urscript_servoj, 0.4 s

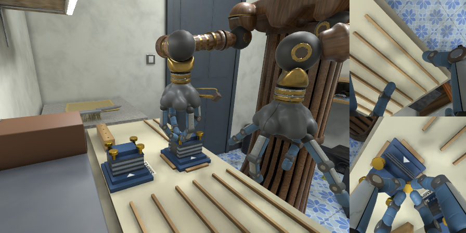R joints 2 82 -89 77 85 -95 74, 660 148 131, -7 -9 -99, 100 1 -8, 20, tips 0 -20 176, 20 1 176, 1 19 176, -20 1 176. L joints 77 95 -105 123 86 -74 50, 531 409 115, 0 0 -100, -100 -6 0, 88, tips 0 54 179, 146 0 158, 0 -54 179, -146 0 157. Torso joints 364. Camera 951 687 391, -42 -85 -31, -90 44 2
servoj([0.0392, 1.4397, -1.5500, 1.3376, 1.4834, -1.6622, 1.2876]) # right
rq_move(229) # right
set_thumb([0.000, -0.020, 0.176]) # right
set_index([0.020, 0.001, 0.176]) # right
set_middle([0.001, 0.019, 0.176]) # right
set_ring([-0.020, 0.001, 0.176]) # right
servoj([1.3407, 1.6612, -1.8297, 2.1536, 1.5011, -1.3000, 0.8685]) # left
rq_move(140) # left
set_thumb([0.000, 0.054, 0.179]) # left
set_index([0.146, 0.000, 0.158]) # left
set_middle([0.000, -0.054, 0.179]) # left
set_ring([-0.146, 0.000, 0.157]) # left
set_torso([0.364])

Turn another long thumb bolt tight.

servoj([0.0400, 1.4343, -1.5585, 1.3316, 1.4849, -1.6542, 1.3165]) # right
rq_move(242) # right
set_thumb([0.000, -0.016, 0.174]) # right
set_index([0.011, 0.000, 0.171]) # right
set_middle([0.000, 0.010, 0.171]) # right
set_ring([-0.010, 0.000, 0.171]) # right
servoj([1.3404, 1.6603, -1.8307, 2.1527, 1.5003, -1.2996, 0.8680]) # left
set_thumb([0.000, 0.055, 0.179]) # left
set_index([0.146, 0.000, 0.157]) # left
set_ring([-0.146, 0.000, 0.158]) # left
